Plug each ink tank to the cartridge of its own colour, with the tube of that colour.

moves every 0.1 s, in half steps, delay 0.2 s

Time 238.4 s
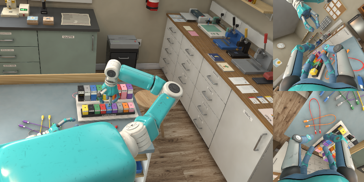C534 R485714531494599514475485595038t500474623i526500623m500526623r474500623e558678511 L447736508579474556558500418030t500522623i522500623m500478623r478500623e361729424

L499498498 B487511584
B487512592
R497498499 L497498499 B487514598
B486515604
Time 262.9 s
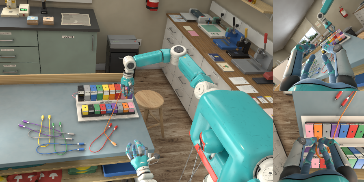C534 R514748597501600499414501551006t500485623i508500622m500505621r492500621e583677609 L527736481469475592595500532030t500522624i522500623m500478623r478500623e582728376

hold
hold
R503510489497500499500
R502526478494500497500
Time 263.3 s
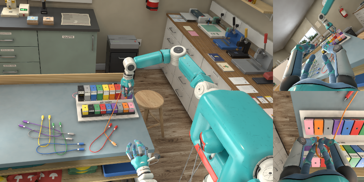C534 R514749598500600500414500551006t500485623i508500622m500505621r492500621e584677609 L527736481469475592595500532030t500522624i522500623m500478623r478500623e582728376

R502534478494500497500
R503532485495500498500
R503522494
R500512500
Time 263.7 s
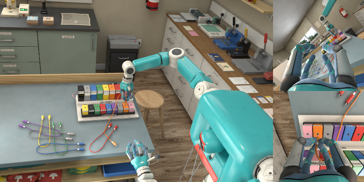C534 R514755594502600496414504551006t500485623i508500622m500505621r492500621e582682609 L526736481469475592595500532030t500522624i522500623m500478623r478500623e582728376

R500506504
R500506504
R502510503501500497500
R503512501t500529478i462500462m500465463r536500465
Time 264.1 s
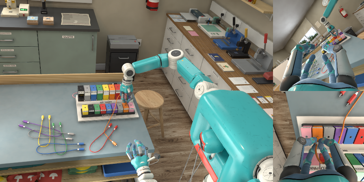C534 R514758594502600495414504551006t500485622i508500622m500505621r492500621e582683608 L527736481469475592595500532030t500522624i522500623m500478623r478500623e582728376

R503512501t500532474i460500456m500463457r538500459
Rt500534470i458500449m500461451r540500453
hold
hold
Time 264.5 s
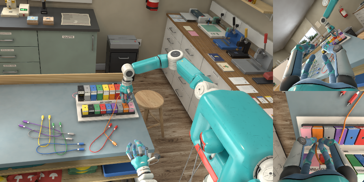C534 R514758594503600495414505551005t500486622i508500622m500504621r492500621e581684608 L527736481469474592595500532030t500522624i522500623m500478623r478500623e582728376

R503516505
R505524504501500497500
R506528506500500496500
R506532506
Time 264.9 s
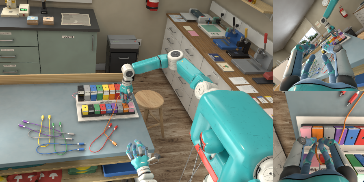C534 R514759594503600495414505551005t500486622i508500622m500504621r492500621e581685608 L527736481469474592595500532030t500522624i522500623m500478623r478500623e582728376

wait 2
R506526506
hold
R506524506
R506518506
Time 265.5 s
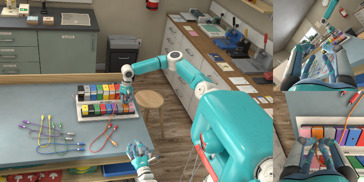C534 R514760594503600495414506551005t500486622i508500622m500504621r492500621e580686608 L527736481469474591595500532030t500522624i522500623m500478623r478500623e582728376

R505512504
R504504502500500500500
R503496501 L499498503
R502494499
hold
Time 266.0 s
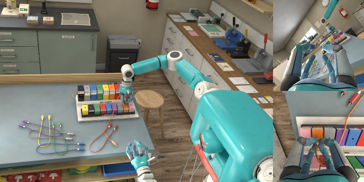C534 R514760594503600494414506551005t500486622i508500622m500504621r492500621e581685608 L526736481469475592595500532030t500522624i522500623m500478623r478500623e582728376

Rt500532473i459500453m500462455r539500457
Ri459500452m500462454r539500455
Rt500527480i464500465m500466466r535500467
R503496501t500511495i485500491m500486491r514500492
R503498501t500499500i501500500m500501500r499500500
Rt500498500i502500500m500502500r498500500
Rt500497499i503500499m500502499r497500499
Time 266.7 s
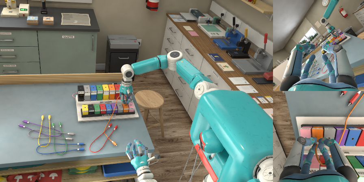C534 R514760594503600495414506551007t500485623i509500623m500505622r491500622e581685608 L526736481469475592595500532030t500522624i522500623m500478623r478500623e582728376

Rt500497499i503500499m500503499r497500499
Rt500495500i509500500m500512501r492500501
Rt500497501i510500501
R502494499t500497501i509500501m500512502r492500502
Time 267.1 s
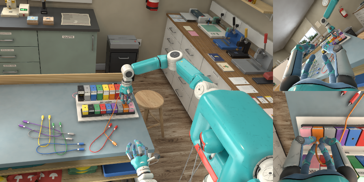C534 R514760594504600495414506551017t500480622i514500622m500510621r487500621e581685608 L526736481469475592595500532030t500522624i522500623m500478623r478500623e582728376

R502478499t500496500i509500500m500511501r491500501
R500454500503500501500t500496500i506500500
R500426500508500502500r495500500
R502408499515500505500m500503500
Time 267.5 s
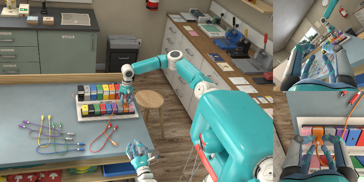C534 R514757594503600495414506551033t500476623i523500623m500522623r478500623e581683608 L526736482469475592595500532030t500522624i522500623m500478623r478500623e582728376

R503406498520500507500
R503416498523500508500
R502438499517500506500
R502458499512500505500
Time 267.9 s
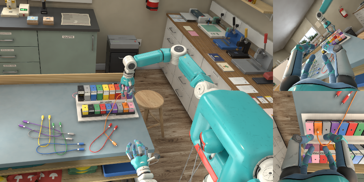C534 R514739594499600507414496551038t500474623i526500623m500526623r475500623e584673608 L526736481469475592595500532030t500522624i522500623m500478623r478500623e582728376

R502478499
hold
hold
R501498502
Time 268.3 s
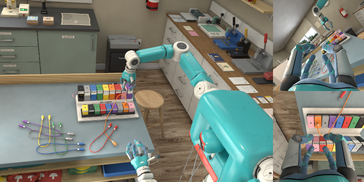C534 R514731594496599515414489551038t500474623i526500623m500526623r474500623e585670608 L526736481469475592595500532030t500522624i522500623m500478623r478500623e582728376

B501500500
B510500500
B524500500
B535500500
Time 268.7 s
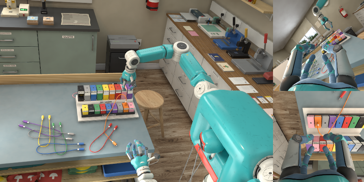C534 R514731594496599514414489551038t500474623i526500623m500526623r474500623e583670607 L526736481469475592595500532030t500522624i522500623m500478623r478500623e581728376

B537500500
B529500500
B515500500
hold
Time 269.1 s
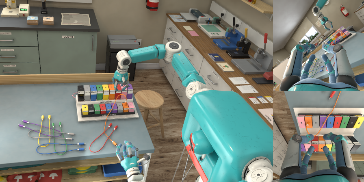C534 R498732590497599515414490551038t500474623i526500623m500526623r474500623e569670604 L511737478469475591595499532030t500522624i522500623m500478623r478500623e567728372

hold
hold
hold
hold
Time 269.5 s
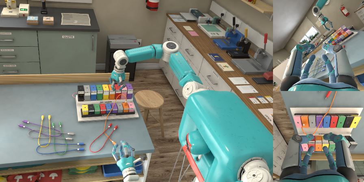C534 R497731590496599514414490551039t500474623i526500623m500526623r474500623e568670604 L510736477469475592595500532030t500522624i522500623m500478623r478500623e566728372

hold
hold
hold
R502504492496488498500
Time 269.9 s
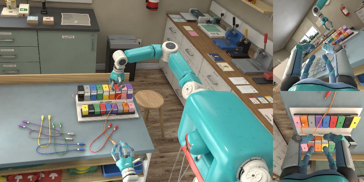C534 R498731590496599514414489551039t500474623i526500623m500526623r474500623e568670604 L510736478469475592595500532030t500522624i522500623m500478623r478500623e566728372

R504510482494474494500
R504516470492456493500
R502522460489442493500
R506524453486436492500
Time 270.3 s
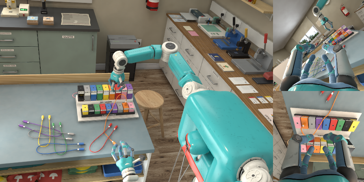C534 R498734586497599510406494534039t500474623i526500623m500526623r474500623e568672604 L510736478469475592595500532030t500522624i522500623m500478623r478500623e566728372

R505520449487432494500
R504512447491430496500
R505506444496430498500
R505502444499430498500
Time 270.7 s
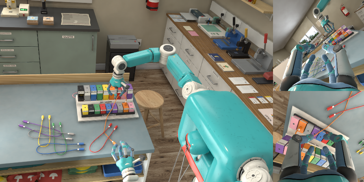C534 R498738575500600501401500484039t500474623i526500623m500526623r474500623e565677604 L510736478469475592595500532030t500522624i522500623m500478623r478500623e566728372

R505502444500430500500
R505512451500432500500
R504524459499430498500
R504536466499430498500
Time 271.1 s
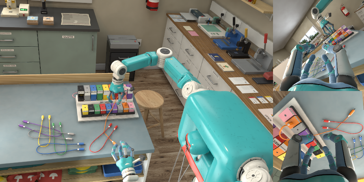C534 R499739564500600500419500442039t500474623i526500623m500526623r474500623e560682602 L510736478469475592595500532030t500522624i522500623m500478623r478500623e566728372

R503544473498430501500
R505550476498430501500
R505552476500430500500
R502550476500430500500
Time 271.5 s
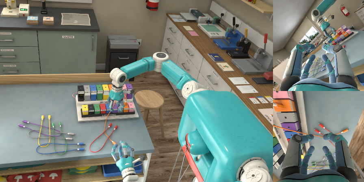C534 R499748557500600500459500409039t500474623i526500623m500526623r474500623e557689601 L510736477469475592595500532030t500522624i522500623m500478623r478500623e566728372

R503550477500432500500
R503546480500438500500
R504538482500446500500
R501526486500460500500
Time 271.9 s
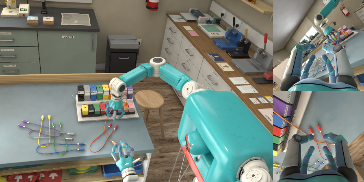C534 R500760552501600500510500400039t500474623i526500623m500526623r474500623e555697598 L510736477469475592595500532030t500522624i522500623m500478623r478500623e566728372

R502518492500474500500
R502508496498486501500
hold
hold
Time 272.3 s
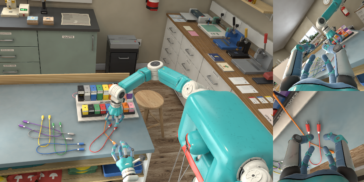C534 R500766549501600500536500407039t500474623i526500623m500526623r474500623e554700597 L510736477469475592595500532030t500522624i522500623m500478623r478500623e566728372

hold
R502512503493502504500
R505530504488502507500
R506546506490502506500
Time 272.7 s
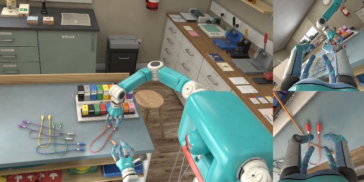C534 R500766549500600499537499407038t500474623i526500623m500526623r474500623e555700598 L510736477469475592595500532030t500522624i522500623m500478623r478500623e566728372

R502552503493502504500
R501544502e503518498
R503530501e498510497
R503514501
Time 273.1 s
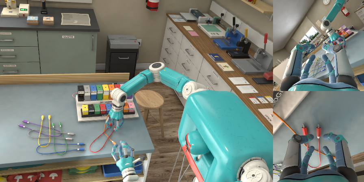C534 R500777550496600492535494407039t500474623i526500623m500526623r474500623e557704598 L510736478469475592595500532030t500522624i522500623m500478623r478500623e566728372

R502502499
hold
hold
hold
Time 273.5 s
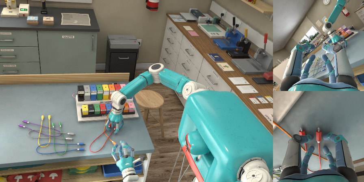C534 R500779550496600492535494407038t500474623i526500623m500526623r474500623e557704598 L510736477469475592595500532030t500522624i522500623m500478623r478500623e566728372

R502500499498502501500t500503500i497500500m500496500r504500500
Rt500511500i489500500m500489500r512500500
Rt500511500m500488500
Rt500510500i489500500m500489500r508500500
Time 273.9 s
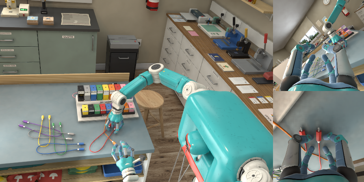C534 R500779550495600492534494406031t500478623i523500623m500523623r478500623e557704598 L510736477469475592595500532030t500522624i522500623m500478623r478500623e566728372

Rt500505500i496500500m500495500r506500500
Rt500501499i497500499m500497498r503500498
Rt500508496i489500495m500490495r511500495
Rt500512494i483500492m500485492r516500492
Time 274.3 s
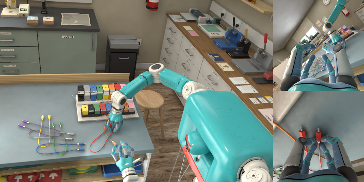C534 R500779550495600492534494406015t500485624i517500623m500513623r487500623e557704598 L510736477469475592595500532030t500522624i522500623m500478623r478500623e566728372

Rt500513494i482500491m500485492r514500492
Rm500488493
Rr511500493
hold
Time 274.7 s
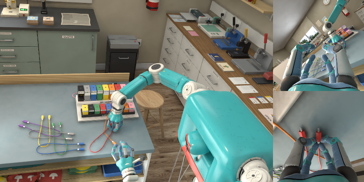C534 R500779550495600492534494406009t500487623i515500623m500509621r492500621e557704598 L510736477469475592595500532030t500522624i522500623m500478623r478500623e566728372

hold
hold
R503476501
R500448500500502500500
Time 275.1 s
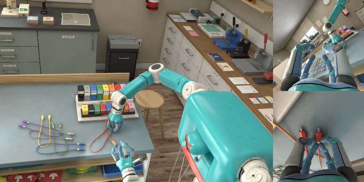C534 R500779550495600492534494406009t500487623i515500623m500509621r492500621e557704598 L510736477469475592595500532030t500522624i522500623m500478623r478500623e566728372

R492420498502510499500
R483402494501520497500
R469400490502536495500
R457404485502550495500
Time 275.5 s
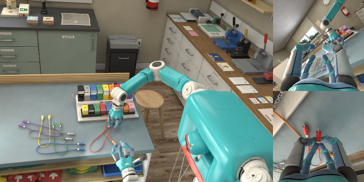C534 R499764549496600493527494404009t500487623i515500623m500509621r492500621e556697599 L510736477469475592595500532030t500522624i522500623m500478623r478500623e566728372

R449406483503558494500
R448408481503562494500
R448408481504564495500
R449410483505562497500
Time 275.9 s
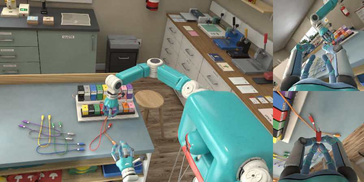C534 R490746547498600495492495400009t500487623i515500623m500509621r492500621e546694593 L510736478469475592595500532030t500522624i522500623m500478623r478500623e566728372

R452408484503562501500
R457404485503562505500
R471402489501562513500e481446483
R482402492497560520500e498438497
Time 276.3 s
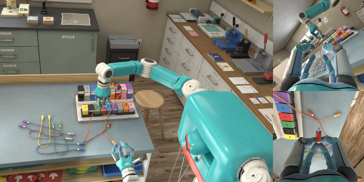C534 R477724543497600499442498418009t500487623i515500623m500509621r492500621e536688584 L510736477469475592595500532030t500522624i522500623m500478623r478500623e566728372

R489400497496558525500e503450501
R492402498492558527500
R491402496489558529500
R491402496487556530500e507460501
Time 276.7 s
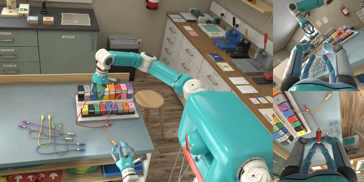C534 R474705541483598501417486447009t500487623i515500623m500509621r492500621e536677584 L510736478469475592595500532030t500522624i522500623m500478623r478500623e566728372

R494402497485554529500e510456501
R494402497482554529500e508458498
R493402495477552529500
R491404496475550528500
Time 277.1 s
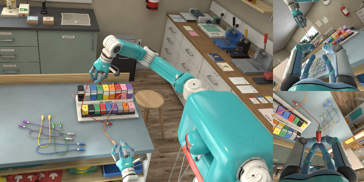C534 R471684541462592503408463487009t500487623i515500623m500509621r492500621e538668583 L510736477469475592595500532030t500522624i522500623m500478623r478500623e566728372

R492408498475548528500
R494412497474544526500
R496432498478532522500
R497452499486522515500
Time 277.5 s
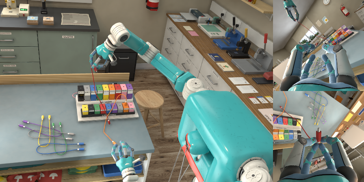C534 R468664540445583504421446529009t500487623i515500623m500509621r492500621e537663580 L510736477469475592595500532030t500522624i522500623m500478623r478500623e566728372

R498476501492510507500
hold
hold
R503498501501500502500
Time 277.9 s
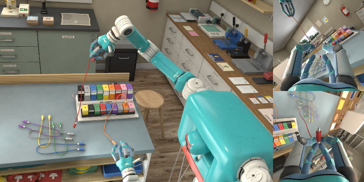C534 R467656539438578504431443544009t500487623i515500623m500509621r492500621e537661579 L510736477469475592595500532030t500522624i522500623m500478623r478500623e566728372

hold
hold
hold
hold
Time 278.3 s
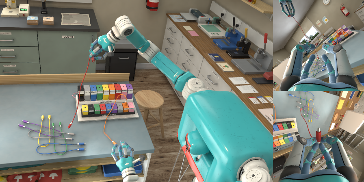C534 R467656539437578504431442544009t500487623i515500623m500509621r492500621e537661579 L510736477469475592595500532030t500522624i522500623m500478623r478500623e566728372

hold
hold
hold
hold
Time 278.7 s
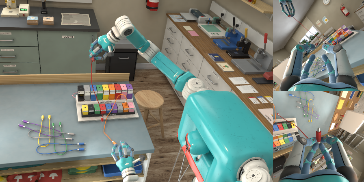C534 R467656539437578504431442544009t500487623i515500623m500509621r492500621e537661579 L510736477469475592595500532030t500522624i522500623m500478623r478500623e566728372

hold
hold
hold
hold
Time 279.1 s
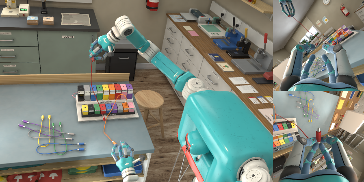C534 R467656539437578504431442544009t500487623i515500623m500509621r492500621e537661580 L510736477469475592595500532030t500522624i522500623m500478623r478500623e566728372

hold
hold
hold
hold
